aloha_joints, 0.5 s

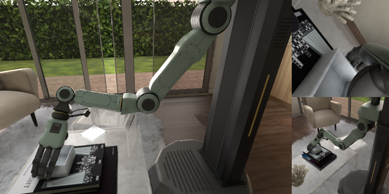R joints 3 29 72 38 -86 -97, 692 92 515, 33 0 -94, 0 100 -1, 115, tips 19 -26 140, 27 138 141, 5 138 142, -16 140 137. Torso joints 310. Camera 395 639 1003, -13 -91 -40, -99 14 -1
[0.051, 0.512, 1.252, 0.657, -1.509, -1.685, 1.00, 0.019, -0.026, 0.140, 0.027, 0.138, 0.141, 0.005, 0.138, 0.142, -0.016, 0.140, 0.137, 0.310]

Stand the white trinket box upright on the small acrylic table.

[0.052, 0.511, 1.246, 0.658, -1.499, -1.692, 1.00, 0.019, -0.020, 0.143, 0.027, 0.134, 0.144, 0.005, 0.133, 0.145, -0.016, 0.135, 0.140, 0.310]
